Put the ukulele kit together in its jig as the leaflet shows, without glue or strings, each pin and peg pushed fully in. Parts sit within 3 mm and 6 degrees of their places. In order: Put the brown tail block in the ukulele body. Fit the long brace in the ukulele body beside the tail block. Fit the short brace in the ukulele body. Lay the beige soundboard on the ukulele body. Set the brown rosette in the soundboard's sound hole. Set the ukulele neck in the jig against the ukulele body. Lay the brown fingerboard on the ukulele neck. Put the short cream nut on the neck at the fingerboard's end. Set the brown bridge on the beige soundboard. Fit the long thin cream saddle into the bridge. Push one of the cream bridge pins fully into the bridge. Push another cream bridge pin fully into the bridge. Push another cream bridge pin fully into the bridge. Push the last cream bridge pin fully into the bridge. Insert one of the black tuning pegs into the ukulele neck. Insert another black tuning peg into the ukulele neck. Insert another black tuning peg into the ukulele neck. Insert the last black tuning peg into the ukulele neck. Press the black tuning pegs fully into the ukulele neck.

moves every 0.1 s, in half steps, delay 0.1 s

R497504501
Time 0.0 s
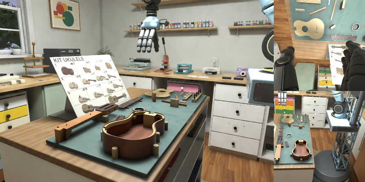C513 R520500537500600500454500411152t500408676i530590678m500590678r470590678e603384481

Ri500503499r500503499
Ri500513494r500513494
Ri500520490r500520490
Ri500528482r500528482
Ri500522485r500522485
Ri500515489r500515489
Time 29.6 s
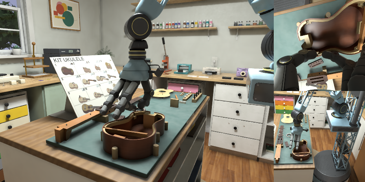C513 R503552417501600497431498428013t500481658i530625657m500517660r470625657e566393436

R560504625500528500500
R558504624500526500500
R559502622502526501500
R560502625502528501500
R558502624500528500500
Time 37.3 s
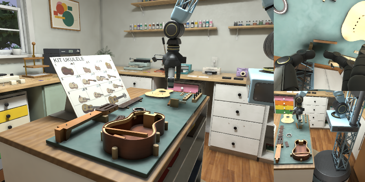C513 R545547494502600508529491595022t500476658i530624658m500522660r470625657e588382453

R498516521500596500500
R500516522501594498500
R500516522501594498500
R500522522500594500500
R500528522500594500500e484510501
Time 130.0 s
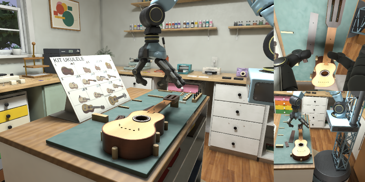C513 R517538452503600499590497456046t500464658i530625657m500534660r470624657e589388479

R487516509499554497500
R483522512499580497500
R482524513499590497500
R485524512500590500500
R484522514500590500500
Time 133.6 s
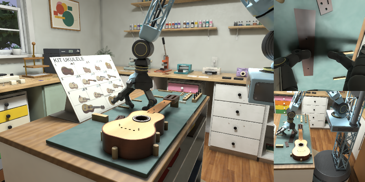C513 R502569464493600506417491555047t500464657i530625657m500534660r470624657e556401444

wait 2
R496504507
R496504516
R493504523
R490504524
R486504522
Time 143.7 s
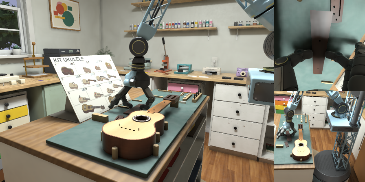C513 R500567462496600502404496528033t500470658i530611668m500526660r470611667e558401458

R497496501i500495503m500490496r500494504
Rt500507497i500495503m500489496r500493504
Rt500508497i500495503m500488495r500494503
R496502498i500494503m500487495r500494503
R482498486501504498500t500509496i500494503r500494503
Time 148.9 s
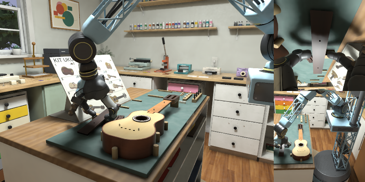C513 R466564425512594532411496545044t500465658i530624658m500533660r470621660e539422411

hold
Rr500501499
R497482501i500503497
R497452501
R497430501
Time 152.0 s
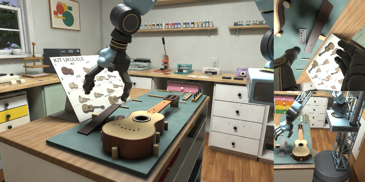C513 R472540434469592524405469497112t500428677i530563678m500564678r470564678e567393421

R513486527491464518500t500509499i500489500m500488500r500488500
R511492526490470515500t500509500i500489500m500489500r500489500
R508496524492478512500t500510500i500489500m500488500r500489500
R504500518494482508500t500510500i500488500m500488500r500488500
R504500513495484506500t500511500i500488500m500488500r500488500
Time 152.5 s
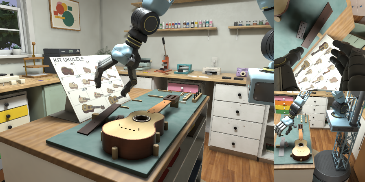C513 R475536440452587507415455474084t500439676i530547678m500547678r470547678e576386435

R503500517494484508500t500510500i500488500m500488500r500488500
R503502515492484507500t500510500i500488500m500488500r500488500
R504504513493486505500t500511500i500488500m500488500r500488500
R503502515493486505500t500512500i500494500m500495500r500495500
R503502515495484506500t500512500i500494500m500495500r500495500
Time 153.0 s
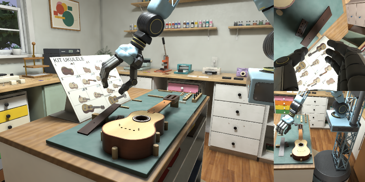C513 R477536442446584496422449465052t500453676i530530679m500529678r470529678e578386449

R503504515495484506500t500512500m500497500r500497500e531492545
R503506515492484507500t500512500e531494545
R505506516490484506500t500502500e532496548
R506506519490484506500t500504499i500497499m500497499r500497499e531498545
R504508518492482507500t500503500i500499500m500499500r500499500e528498541
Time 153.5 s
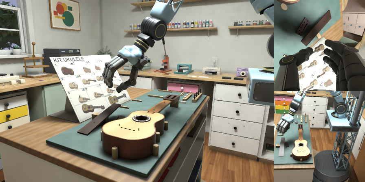C513 R478536445443581484430442458032t500469676i530524679m500524678r470524678e581388465

R505510521489476508500t500506500e523500539
R509512527487472509500t500505500m500501500e517502529
R511516530484470510500t500504499i500498500m500499500r500498500e511508532
R509518531483468512500t500502500i500500499m500501500r500501500e507516544
R509524531481464511500r500501500
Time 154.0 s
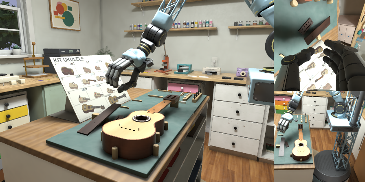C513 R481538450443574464445433450026t500473676i530523678m500523678r470523678e581392479

R509530531480464508500i500501500m500501500r500501500
R508540529480464508500
R504550522480466508500
R502556519482470504500
R497556510486478502500
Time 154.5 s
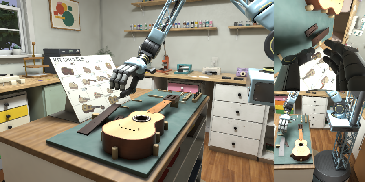C513 R484545456453561437466421448026t500474676i530523678m500524678r470523678e574406496

R496548503490484502500
R497538501492488503500
R496524503
hold
hold
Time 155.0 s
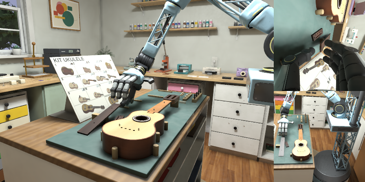C513 R484555457461554426475416452026t500474676i530523678m500524678r470523678e566420505

hold
R491508491
R485512481
R480516472e503494499
R482514473e504494500
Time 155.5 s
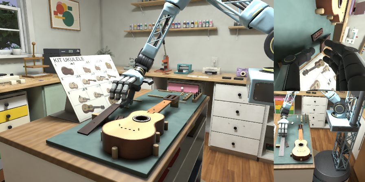C513 R483556455461555426475416452026t500474676i530523678m500524678r470523678e564421504

R484512474499502502500e504492496
R482512473e502490492
R482510473e502490492
R484508478
R489506486
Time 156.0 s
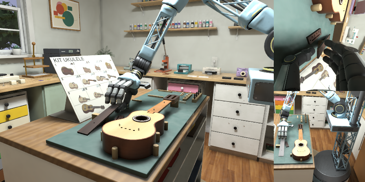C513 R479559448460554426475416452026t500474676i530523678m500524678r470523678e561423504

hold
hold
hold
Rt500504500i500496500m500497500r500496500
Rt500505500i500495500m500495500r500495500
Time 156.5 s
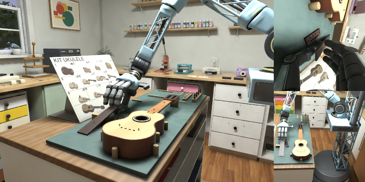C513 R478559446460554426475416452026t500474676i530523678m500524678r470523678e560424503

Rt500505500i500495500r500495500
Rt500505500i500495500m500495500r500495500
Rt500505500i500495500m500495500r500495500
Rt500505500i500495500m500495500r500495500
Rt500505500i500494500m500495500r500495500
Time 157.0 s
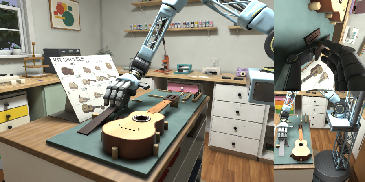C513 R478559446460554426475416452012t500481676i530516678m500517678r470516678e560424503

Rt500505500i500494500m500495500r500495500
Rt500505500i500494500m500495500r500495500
Rt500500499i500495500m500500499r500494500
Rt500503498i500499499m500497498r500499499
Rt500507497i500498499m500495498r500498499
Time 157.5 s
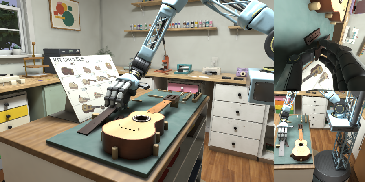C513 R478559446460554426475416452006t500484676i530508678m500514679r470509678e560424503

Rt500512496i500497498m500493498r500497498
Rt500512496i500496498m500492498
Rm500491497r500497498
Ri500497499m500489496r500498499
hold
Rr500499500
hold
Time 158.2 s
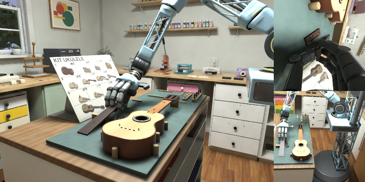C513 R478559446460554426475416452003t500488675i530503676m500515679r470505676e560424504

hold
R496484496
R492464489
R487448482
R484446478
R484444478
R486442479m500488496r500499500
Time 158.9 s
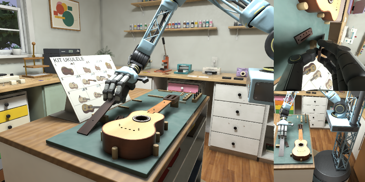C513 R476550442460554426475416452002t500489675i530503676m500515679r470504676e562417498

R490440488e542442465
R493440496e548442468
R497442501t500506498m500486495e547444470
R498448499e542448470
R497470501e533462479
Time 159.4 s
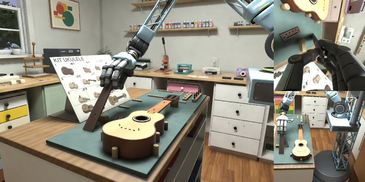C513 R474534439460554426475416452000t500491674i530503676m500515680r470504676e569406491

hold
hold
R497504501
R497502501498500499500i500499500m500485494
R497498501494506490500
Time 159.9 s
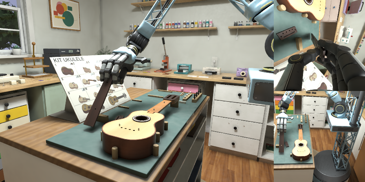C513 R474530439460554426475416452000t500491674i530503676m500515680r470504676e571404489

R497494501488514478500
R499492502481524466500
R499494502477530457500
R496494503472536450500
R497494501470542444500
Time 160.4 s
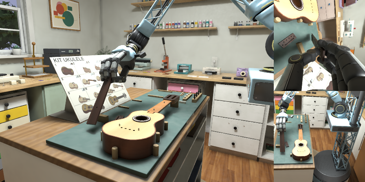C513 R475528439461554426450420467000t500491674i530502676m500515680r470504676e570402486

R499496502467544441500t500505498m500484493e519474471
R499498502466546438500
R496500503465548435500
R497500501464548435500
R498504499464548435500
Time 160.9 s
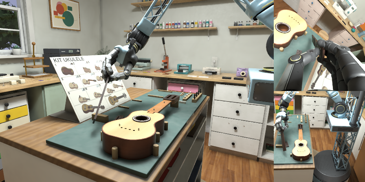C513 R475526440461555426411456514000t500491674i530502676m500515680r470504676e570400480

R498506504464548435500e513482479
R499508502465548435500
R499508502465548435500
R498510499465548435500
R496512503465546440500
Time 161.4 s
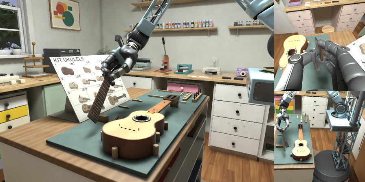C513 R475527439461555426420519556000t500490675i530502676m500514679r470504676e568400476

R497510501476530459500
R498508504488516478500
R497504501496506491500
R497504501496506494500
R497504501495506493500
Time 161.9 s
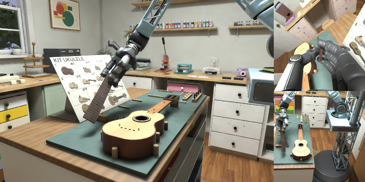C513 R475529440461555426447552567001t500490675i530502676m500514679r470504676e566400475

R497504501496506491500
R499506502496504491500
R499508502496504491500e505482464
R499508502495506493500e492482436
R496502500496506494500e489480416
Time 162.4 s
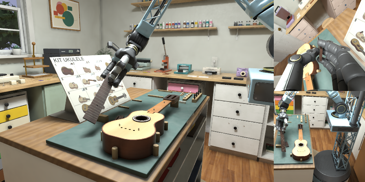C513 R475530440462555426454558567001t500490675i530502676m500514679r470504676e564401473

R496502500498504495500e491482417
R496504503497504496500e490486423
R497504501497502496500e491490426
Re498490434
hold
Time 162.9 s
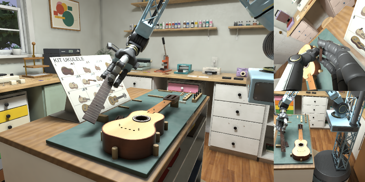C513 R475530440461555426459562567001t500490675i530502676m500514679r470504676e557401454

R497502501
hold
R497502501500502500500
R497504501
hold
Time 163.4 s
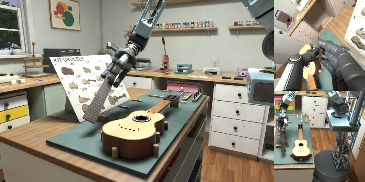C513 R475529439461555426460562567001t500490675i530502676m500514679r470504676e555402450

hold
R497502501505490512500
R497498501512480524500
R496496503520470539500
R497492501528462550500
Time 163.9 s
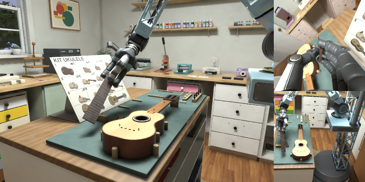C513 R475529439462555426451556567001t500490675i530502676m500514679r470504676e556402451

R499492502533456559500
R499490502534454562500
R498492504535452563500
R496492503535452563500
R497492501535450563500
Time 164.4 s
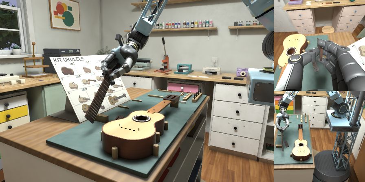C513 R475526440461556426412503548001t500490675i530502676m500514679r470504676e558400452

R497494501535450565500
R497494501535450565500e527476491
R499494502535452563500
R496494503535452563500
R497496501535450563500
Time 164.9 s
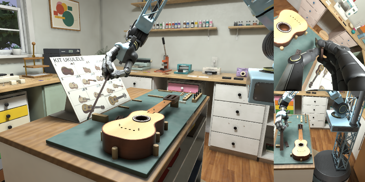C513 R475524440462556427418443500001t500490675i530502676m500514679r470504676e560398452

R496498503535450563500
R497498501535450565500
R499498502535450565500
R498500504535450563500
R497502501535450563500
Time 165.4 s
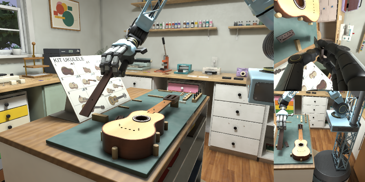C513 R475522440462556427472417451000t500490675i530502676m500514679r470504676e562397454

R497504501535450563500
R496506503535450563500
R496506503535450563500
R494510504534450562500
R493514505534450562500
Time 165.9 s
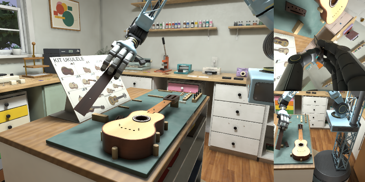C513 R475523440462558427542441431000t500490675i530502676m500514679r470504676e563397456

R489518508534452562500
R489520508532452561500
R487522507533452559500
R486526511533452559500
R487528509535450560500
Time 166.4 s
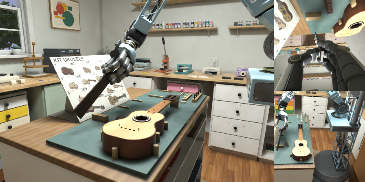C513 R473527441462558427587496451000t500490675i530502676m500514679r470504676e561399460

R486530511534450562500
R486528511532452561500
R486528511533452559500
R487526509533452559500
R487526507532452561500
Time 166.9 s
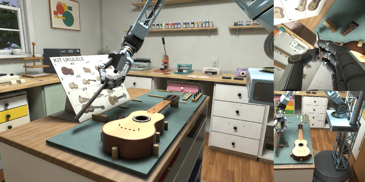C513 R470533443463558428585552499001t500490675i530502676m500514679r470504676e557404465

R492526507533452559500
R492522507532454557500
R494516504527460549500
R496514503521468538500
R496510503513480522500
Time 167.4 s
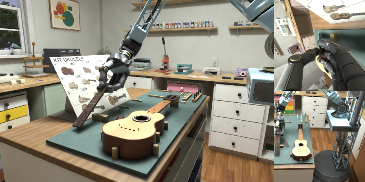C513 R468538444463559428541580544001t500489675i530502676m500513679r470504676e555408469

R497504501
R497502501
R497502501499500502500
R497502501
hold
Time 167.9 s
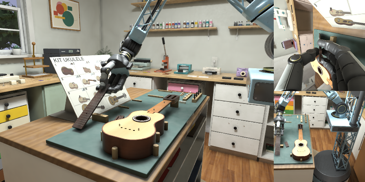C513 R468539444463559428528581552001t500489675i530502676m500513679r470504676e555408470

hold
R496510496
R490520488
R489530490
R496534500
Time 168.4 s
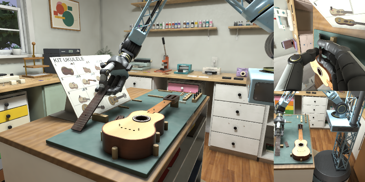C513 R467541443463559428527581552001t500489675i530502676m500513679r470504676e554409470

R504538511
R507538517
R506538519
R504538518
R505540516
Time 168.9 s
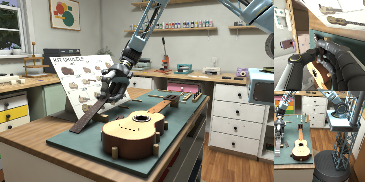C513 R468550445463559428527581552001t500490675i530502676m500513679r470504676e550414473

R504540513
R505538512
R502536510
R501526507
R500514504
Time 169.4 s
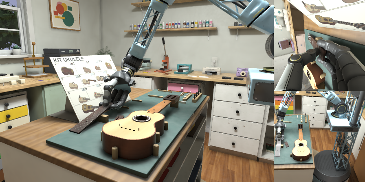C513 R470559448463559428527581552001t500490675i530502676m500514679r470504676e547420477

Re512478486
hold
hold
R497504501t500505499r500499500
Rt500502499m500492497
Rt500500499m500501500r500501500
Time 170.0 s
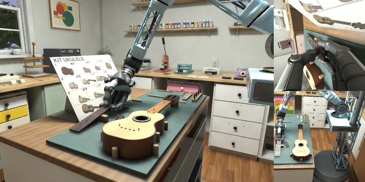C513 R470559448463559428527581552001t500490675i530502676m500514679r470503676e546421477

Rt500499500i500501500
Rr500502500
Rt500499500i500502500m500500499r500502500
Rt500498500i500503500m500501499r500503500
Rt500493500i500507500m500504499r500507500
Rt500488501i500513502m500507499r500512502
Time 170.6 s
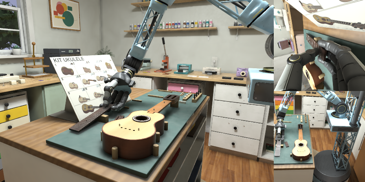C513 R470560448463559428527581552006t500488675i530504676m500517679r470506676e546421477

Rt500485501i500517502m500508499r500515502
Rt500489501i500515502r500513502
Rt500494500m500502499
Rt500498500
Rm500499500r500502500
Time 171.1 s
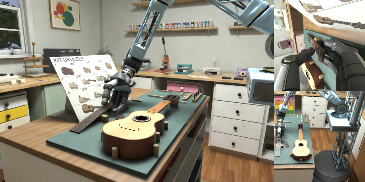C513 R470560448463559428527581552027t500474676i530523678m500524678r470523678e546421477

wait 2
R508498524
R519490546
R529478562
R530466560
R522446540503506499500
